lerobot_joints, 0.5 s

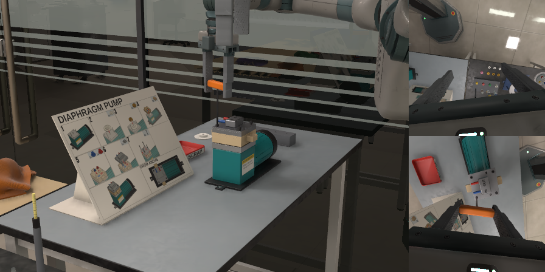R joints 93 45 -90 113 -87 91 -162, 554 -217 281, 0 0 -100, -77 64 0, 79. L joints 8 122 13 116 128 -94 29, 377 461 532, 0 0 -100, 0 100 0, 128. Torso joints 797. Base. Camera 205 1347 640, 23 -93 -30, -97 -24 0
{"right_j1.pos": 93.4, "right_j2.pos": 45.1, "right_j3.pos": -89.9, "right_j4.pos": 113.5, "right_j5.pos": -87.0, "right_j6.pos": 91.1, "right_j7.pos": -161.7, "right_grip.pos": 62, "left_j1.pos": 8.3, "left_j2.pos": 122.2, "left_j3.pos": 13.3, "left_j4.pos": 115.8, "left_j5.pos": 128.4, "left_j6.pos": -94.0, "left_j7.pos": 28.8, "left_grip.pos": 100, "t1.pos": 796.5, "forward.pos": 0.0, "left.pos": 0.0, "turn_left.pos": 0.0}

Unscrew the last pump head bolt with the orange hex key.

{"right_j1.pos": 94.8, "right_j2.pos": 44.9, "right_j3.pos": -90.9, "right_j4.pos": 113.2, "right_j5.pos": -86.1, "right_j6.pos": 90.9, "right_j7.pos": -113.1, "right_grip.pos": 54, "left_j1.pos": 8.3, "left_j2.pos": 122.1, "left_j3.pos": 13.3, "left_j4.pos": 115.8, "left_j5.pos": 128.4, "left_j6.pos": -94.0, "left_j7.pos": 28.8, "left_grip.pos": 100, "t1.pos": 797.0, "forward.pos": -0.1, "left.pos": 0.1, "turn_left.pos": 0.0}
